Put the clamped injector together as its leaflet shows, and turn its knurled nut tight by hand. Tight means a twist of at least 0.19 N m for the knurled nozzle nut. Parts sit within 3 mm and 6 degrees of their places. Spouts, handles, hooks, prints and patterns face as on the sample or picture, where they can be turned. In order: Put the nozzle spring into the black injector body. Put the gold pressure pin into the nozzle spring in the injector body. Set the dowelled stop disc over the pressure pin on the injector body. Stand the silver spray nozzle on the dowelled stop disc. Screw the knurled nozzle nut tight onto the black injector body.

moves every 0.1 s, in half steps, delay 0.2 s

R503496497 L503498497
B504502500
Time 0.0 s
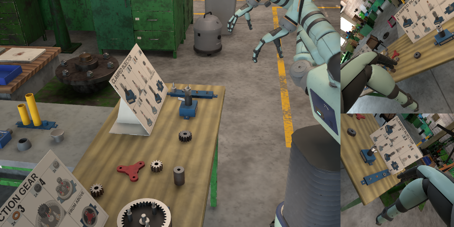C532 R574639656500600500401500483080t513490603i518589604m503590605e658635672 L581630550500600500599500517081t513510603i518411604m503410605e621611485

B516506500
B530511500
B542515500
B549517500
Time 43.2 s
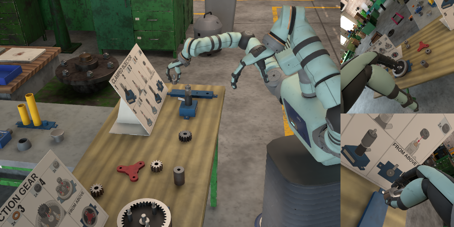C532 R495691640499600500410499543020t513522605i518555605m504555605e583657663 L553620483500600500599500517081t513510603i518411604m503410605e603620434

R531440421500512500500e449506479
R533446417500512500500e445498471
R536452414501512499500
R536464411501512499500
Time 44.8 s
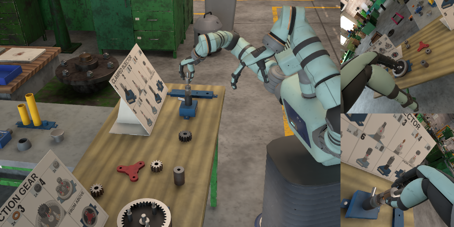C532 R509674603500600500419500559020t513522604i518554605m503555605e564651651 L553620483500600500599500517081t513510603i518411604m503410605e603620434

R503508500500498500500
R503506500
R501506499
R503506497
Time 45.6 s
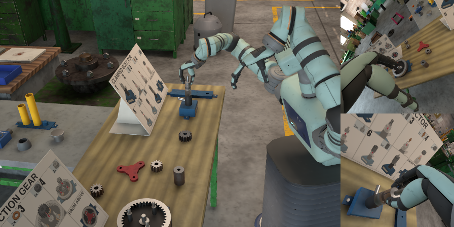C532 R509678603501600500417501556020t512522604i518554605m503555605e565653652 L553620483500600500599500517081t513510603i518411604m503410605e603620434

R501496499500498500500t501508498i500494498
R501498499500496500500t500503499i500498499m500499499
R504498499t500499500i500501500m500501500
Rt500499500i500502500m500502500
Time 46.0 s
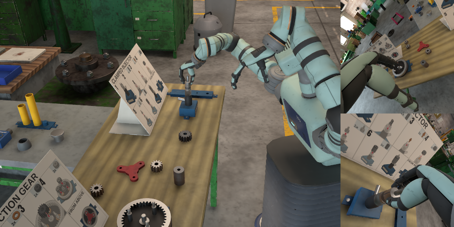C532 R509678602501600500417501555020t512522604i518554605m503555605e565653652 L553620483500600500599500517081t513510603i518411604m503410605e603620434

Rt500498500i500502500m500502500
R503492500t500498500i500502500m500503500
R503474500t500495500i500506500m500506500
R502452496t500498500i500504500m500503500
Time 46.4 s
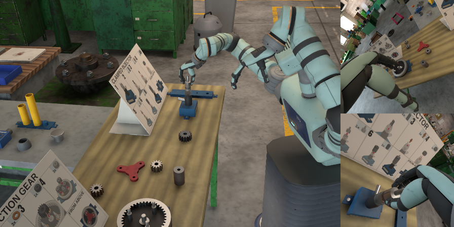C532 R509678602501600500416501555024t513520604i518557605m503557605e565653653 L553620483500600500599500517081t513510603i518411604m503410605e603620434

R501440480500498500500t500493500i500508500m500507500
R499438460500494500500t500490500i500511500m500510500e479464465
R495464432501490501500i500509500e470460452
R492490408501490501500e461466441
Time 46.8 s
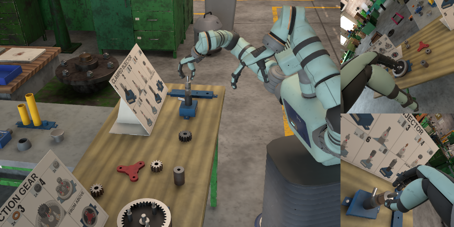C532 R509669600502600500416501554035t512515604i518563605m503563605e562647648 L553620483500600500599500517081t513510603i518411604m503410605e603620434

R492504398499490501500e457472434
R493510396499488501500
R493510399499488501500
R493512399499488501500
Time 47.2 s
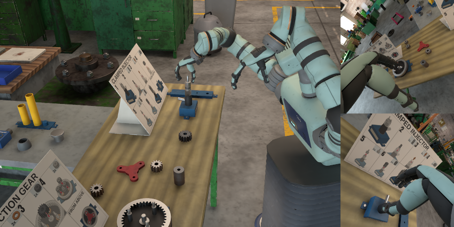C532 R507667579501600501412501547050t512508604i518571605m503571605e554640634 L553620483500600500599500517081t513510603i518411604m503410605e603620434

R494514398499488501500
R493514399499488501500e459514418
R493516399499488501500e462520416
R493518399499488501500e468522413
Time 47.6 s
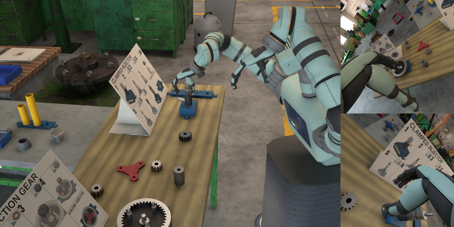C532 R504670557501600501408500539050t512507604i518571605m503571605e545640616 L553620483500600500599500517081t513510603i518411604m503410605e603620434

R491518400499490501500e473526409
R491520400497490500500e479528414
R491520400497488500500e484532413
R493522402499488501500e491538412
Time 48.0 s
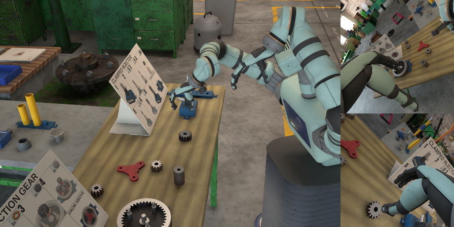C532 R502675534501600501405501531050t512507604i518571605m503571605e540644596 L553620483500600500599500517081t513510603i518411604m503410605e603620434

R493526402499488501500e497542409
R491526403497488503500e504542408
R491530406497488503500
R492534408499488501500
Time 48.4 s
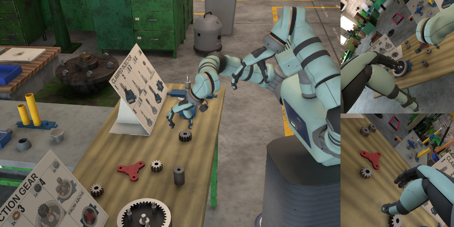C532 R500680511501600501403501523050t512507604i518571605m503571605e539651575 L553620483500600500599500517081t513510603i518411604m503410605e603620434

R494540412499488501500
R493542420497488503500
R495540446497490503500
R497534473499492501500
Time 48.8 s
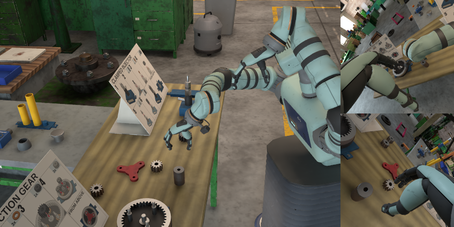C532 R498688491501600501401501514050t512507604i518571605m503571605e546659555 L553620483500600500599500517081t513510603i518411604m503410605e603620434

R499520493
hold
hold
hold
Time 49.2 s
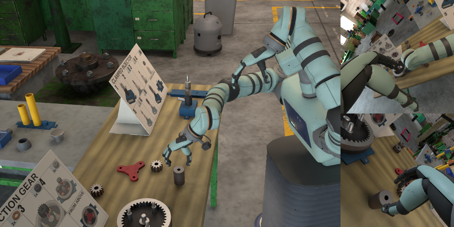C532 R497695484500600501400500509050t512507604i518571605m503571605e547662552 L553620483500600500599500517081t513510603i518411604m503410605e603620434

hold
hold
R503496506
R502496509
hold
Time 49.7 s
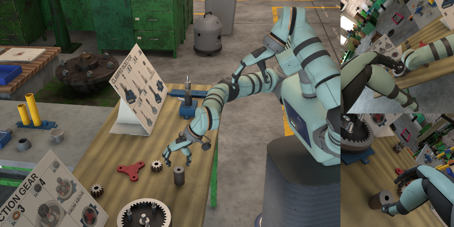C532 R496695484500600500400500509050t512507604i518571605m503571605e547662552 L553620483500600500599500517081t513510603i518411604m503410605e603620434

hold
R504500504
R505514506497500500500
R504528507
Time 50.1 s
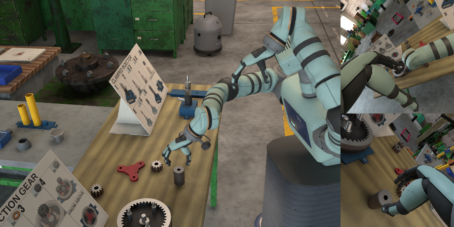C532 R496695485500600500400500509050t512507604i518571605m503571605e547662553 L553620483500600500599500517081t513510603i518411604m503410605e603620434

R501532507
R501528504t500504500i500497500m500497500
R503522503t500506500i500495500m500495500
R505514503i500495500
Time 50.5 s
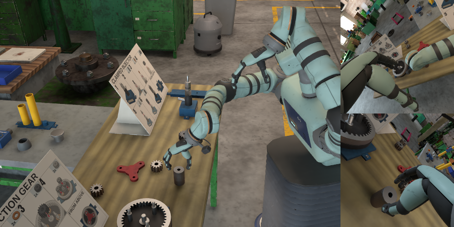C532 R496701486500600499400500509050t512508604i518571605m503571605e544666555 L553620483500600500599500517081t513510603i518411604m503410605e603620434

R504508504t500505500i500495500m500495500
R501504504t500504500i500495500m500495500
Rt500504500i500495500m500495500
Rt500504500i500495500m500495500
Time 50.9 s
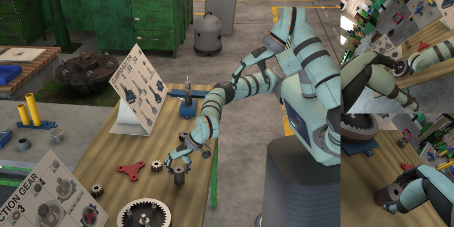C532 R497705486500600499400500509039t513514604i518565605m503565605e544668556 L553620483500600500599500517081t513510603i518411604m503410605e603620434

Rt500499500i500495500m500495500
Ri500501500m500495500
Rt500503500i500498500m500499500
Rt501511499i500496499m500499499
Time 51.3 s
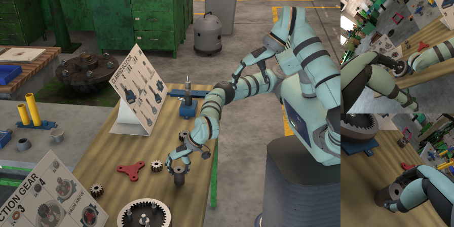C532 R496705486500600499400500509034t512514604i518561606m503560606e544668556 L553620483500600500599500517081t513510603i518411604m503410605e603620434

Rt501515498i499492499m500498499
Rt501511498i499494499m500498499
Rt501511498i499492498m500496499
Ri500492498
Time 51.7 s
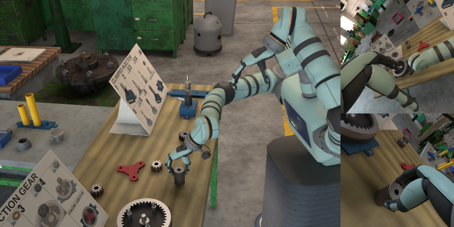C532 R497705486500600499400500509031t513516605i518561606m503560605e544668556 L553620483500600500599500517081t513510603i518411604m503410605e603620434

R503496503
R503490503
R503480503t500512498m501496499
R503458503
R504438507i500491499
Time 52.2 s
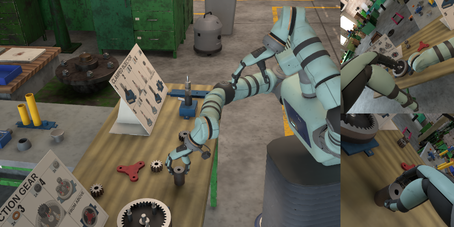C532 R497704486500600499400500509031t513516605i518561605m503560605e544667555 L553620483500600500599500517081t513510603i518411604m503410605e603620434

R507420523t501514497i499491498m500495498
R508410542500498500500i499490498
R508416563500496500500
R510428580500496500500t501515497e474460576
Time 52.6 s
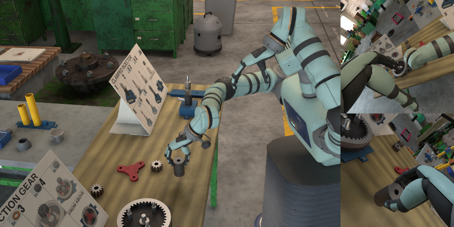C532 R497691489500600499400500509031t512516605i518560606m503560605e544659559 L553620483500600500599500517081t513510603i518411604m503410605e603620434

R511436590500496500500
R512442594
R513448596501496499500
R514454597501496499500
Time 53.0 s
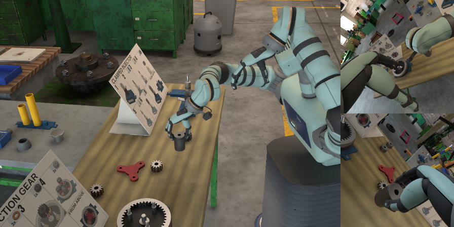C532 R499676506499600499400499506031t512516605i518560606m503559605e539650579 L553620483500600500599500517081t513510603i518411604m503410605e603620434

R511458600501496499500
R513460601
R513464601501496499500
R511466603e513502590
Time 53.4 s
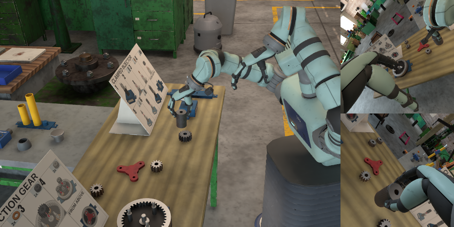C532 R501667527499600499400499503031t512516605i518560606m503559605e539645600 L553620483500600500599500517081t513510603i518411604m503410605e603620434

R513468604500496497500e516508587
R513470604500496497500e522508585
R514470603501496499500
R514474603501496499500
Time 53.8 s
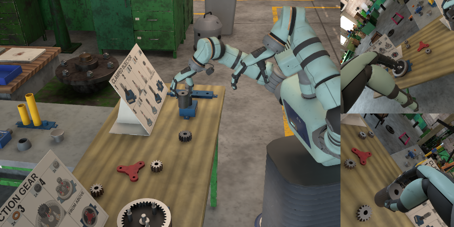C532 R504660549500600499400500499031t512516605i518560606m503559605e544645620 L552620483500600500599500517081t513510603i518411604m503410605e603620434

R514476603
R513478604501496499500
R513482604501496499500
R513486604500496500500
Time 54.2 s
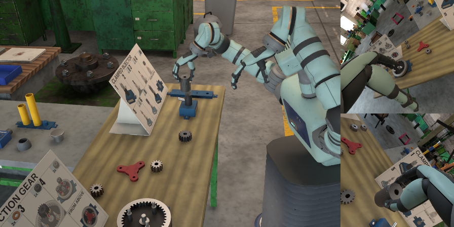C532 R506655572500600499400500497031t512516605i518560606m503559605e553647638 L553620483500600500599500517081t513510603i518411604m503410605e603620434

R513490601500496500500
R512494594
R509504570501498499500
R506510543
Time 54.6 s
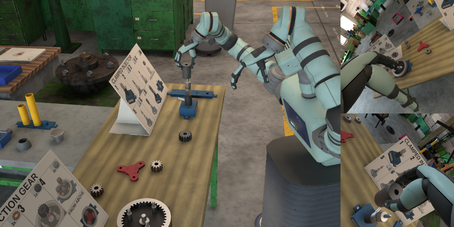C532 R509653595500600499400500493031t512516605i518560606m503559605e565651652 L553620483500600500599500517081t513510603i518411604m503410605e603620434

R505506520503498500500
hold
hold
hold
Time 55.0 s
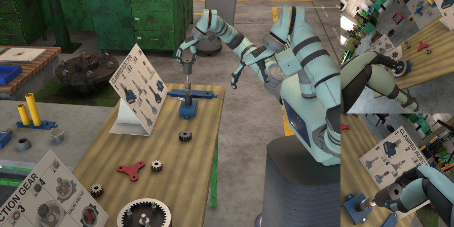C532 R510655603500600499400500492031t512516605i518560606m503559605e570652656 L553620483500600500599500517081t513510603i518411604m503410605e603620434

hold
hold
R503496497
R503496495
R503496495
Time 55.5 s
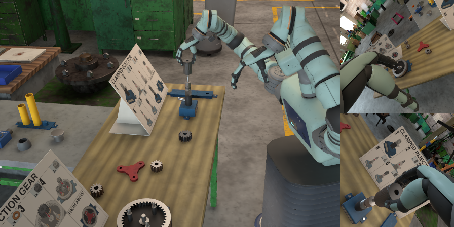C532 R510655603500600500400500492031t512516605i518560606m503559605e570652655 L553620483500600500599500517081t513510603i518411604m503410605e603620434

hold
hold
R503504500496500498500
R503516500493500498500
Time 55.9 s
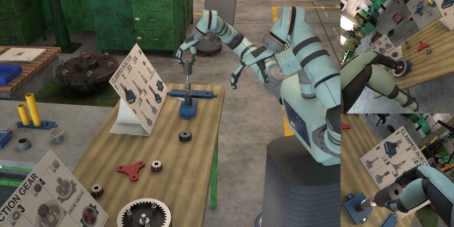C532 R510655603500600500400500492031t512516605i518560606m503559605e570652655 L553620483500600500599500517081t513510603i518411604m503410605e603620434

R501530501
R501538501497500500500
R503538500
R504534499
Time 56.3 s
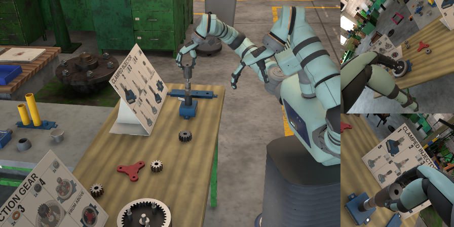C532 R509663603501600496400501492031t512516605i518560606m503559605e573654658 L553620483500600500599500517081t513510603i518411604m503410605e603620434

R504530499
R501526499m500496500
R501520499
R503516500
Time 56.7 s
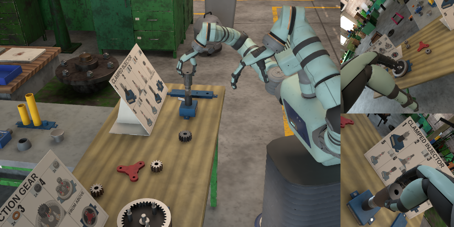C532 R509671603501600496400501492031t512516605i518560606m503560605e576655660 L553620483500600500599500517081t513510603i518411604m503410605e603620434

R503514500
R503510497
R500508497
R499508499
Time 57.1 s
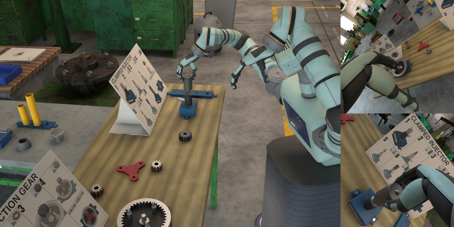C532 R509675603501600496400501492031t512516605i518560606m503560606e578655661 L553620483500600500599500517081t513510603i518411604m503410605e603620434

R503504497
R507502496
R507502499
R505502503
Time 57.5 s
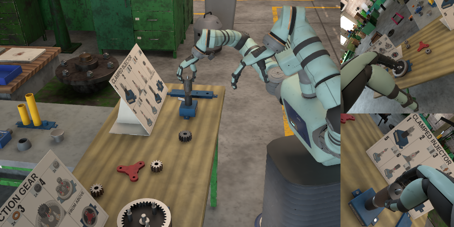C532 R510676602501600496400501492031t512516605i518560606m503559606e578656661 L553620483500600500599500517081t513510603i518411604m503410605e603620434

R503502506
R500504506
R501502501
R503500497
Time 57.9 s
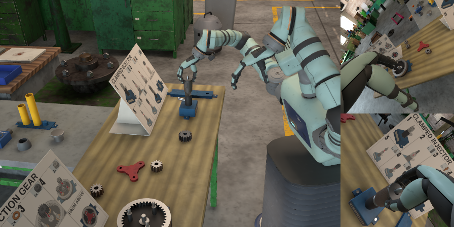C532 R509677603501600496400501492031t512517604i518561606m503560606e579656661 L552620483500600500599500517081t513510603i518411604m503410605e603621434

hold
hold
hold
R503500500500536497500
R503502500502572496500t501511498i500492498
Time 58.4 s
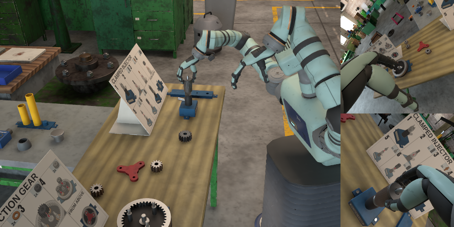C532 R509677603501600496400501492031t512517604i518561606m503560606e578656661 L553620483500600500599500517081t513510603i518411604m503410605e603620434

R503502497503582497500t500503500i500497500m500498500
R503502497503584497500t500499500i500501500m500501500
R503500497502584496500t500498500i500501500m500501500
R503500497503578497500t500498500i500502500m500502500
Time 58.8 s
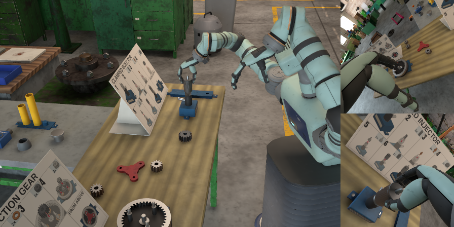C532 R509677603501600496409503541032t512516605i518561606m503560606e567655655 L553620483500600500599500517081t513510603i518411604m503410605e603620434

R503496500503548500500t500498500i500502500m500502500
R499494501t501495500i499505500m500507500
R477496507504496502500t501490500i500510500m500511499
R455496513507484505500t501492500i500508500
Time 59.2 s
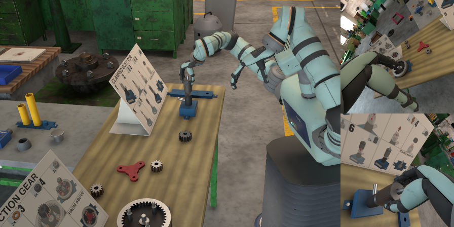C532 R509678603501600496436503577036t511514605i518564606m503563606e562649649 L552620483500600500599500517081t513510603i518411604m503410605e603620434

R453498513505478503500m501505499
R461498513501474501500
R473498521500472500500t498507500
R488498529501472501500t497507500
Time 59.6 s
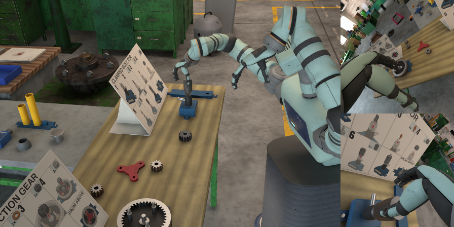C532 R500677605500600500427500568060t515500604i518572606m503573605e559655649 L553620483500600500599500517081t513510603i518411604m503410605e603620434

R503498530500472503500t495506500
R516498524499472501500t493503500
R528500513501470501500t492499500
R534500502501470501500t493495500
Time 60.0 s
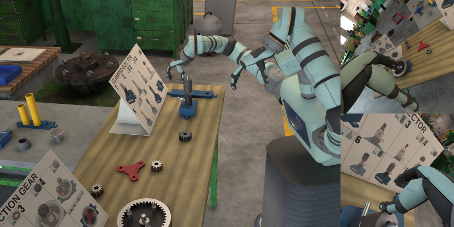C532 R497677610500600499415500552048t517511605i518572606m504573605e564658654 L552620483500600500599500517081t513510603i518411604m503410605e603620434

R533500486501472501500t496491500
R528498472501472501500t499491499
R520498463500472500500t501492499
R509498459500474500500t505494500
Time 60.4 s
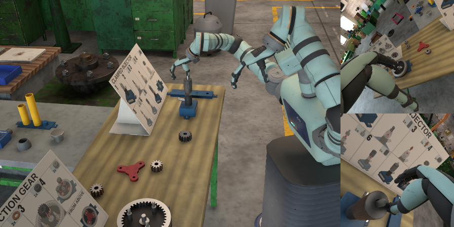C532 R504678610499600500405500533050t507510604i518572606m504573605e571658658 L553620484500600500599500517081t513510603i518411604m503410605e603620434

R497498457500474500500t507497500
R485496460500474500500t508501501
R474498467497474500500t508504501
R467498481499472501500t505507501
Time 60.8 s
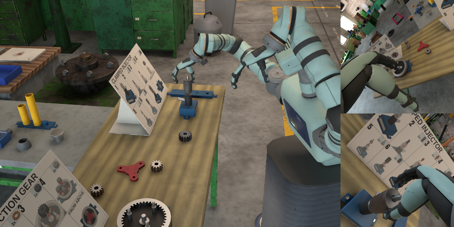C532 R505678602500600500401500512061t509499604i518572606m504573605e567660656 L553620483500600500599500517081t513510603i518411604m503410605e603620434

R468498497500472500500t502508500
R473498508500474500500t499508500
R485496519499474501500t496507500
R496498525499472501500t494504500
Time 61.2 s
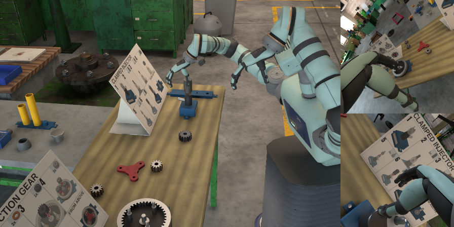C532 R498678598500600499400500491056t519504604i518572606m504573605e563663655 L552620483500600500599500517081t513510603i518411604m503410605e603620434

R508500527501472501500t492500500
R523500525501474501500t491495500
R534502518499482501500t493490500
R541502507t498487500
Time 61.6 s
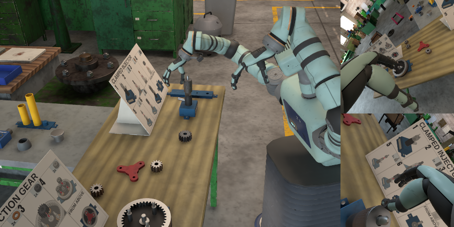C532 R497677602500600500404500471043t514517604i518572606m504573605e568663658 L552620483500600500599500517081t513510603i518411604m503410605e603620434

R539500489t502488500
R533498474t505491500
R518496463t507495501
R499498460t509499501
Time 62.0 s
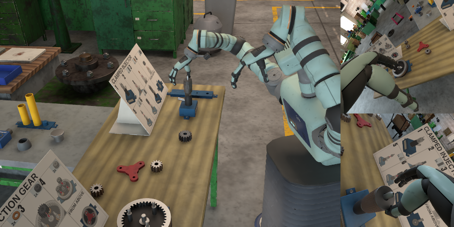C532 R504678603500600499406499466056t505504603i518572606m504573605e574661661 L553620484500600500599500517081t513510603i518411604m503410605e603620434

R483498466t508503501
R473498476t505507501
R466498492t501509501
R465498509t498510501
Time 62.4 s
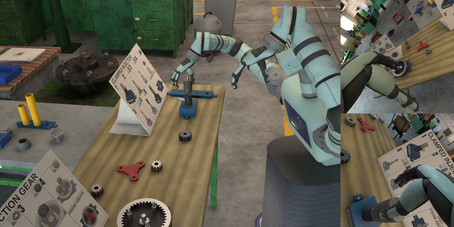C532 R503678596500600499406500466063t516497604i518572606m504573605e567664657 L553620483500600500599500517081t513510603i518411604m503410605e603621434

R476498524t496508500
R488498535t494506500
R503500540t492502499
R519502536t491497499
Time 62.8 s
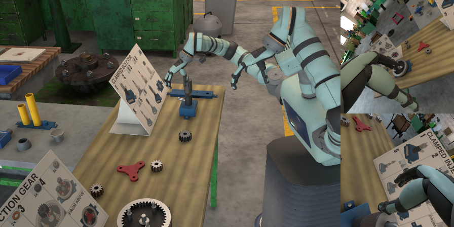C532 R497678598500600499406500467049t520510605i518572606m504573605e565665656 L552620483500600500599500517081t513510603i518411604m503410605e603620434

R533502524t493491499
R541500509t498488500
R539498489t502488500
R533498474t505490500
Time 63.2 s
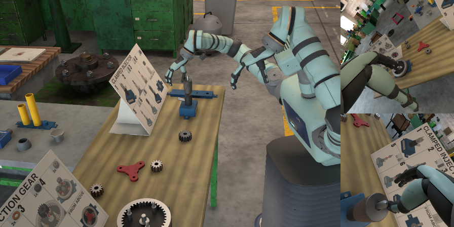C532 R500678605500600499406500466047t507513603i518572606m504573605e573662661 L552620484500600500599500517081t513510603i518411604m503410605e603620434

R519498461t508494501
R502498458t509499501
R484498464t508503501
R472498474t505507501
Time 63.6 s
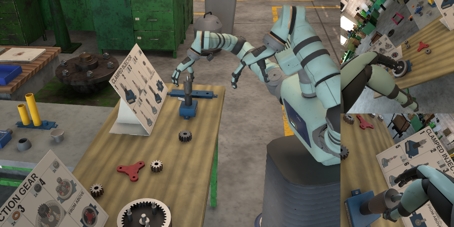C532 R506678599500600499406499466062t509498604i518572606m504573605e571662660 L553620484500600500599500517081t513510603i518411604m503410605e603621434

R464498489t501508501
R463498506t499508500
R470496527t497507500
R481498544t496505500
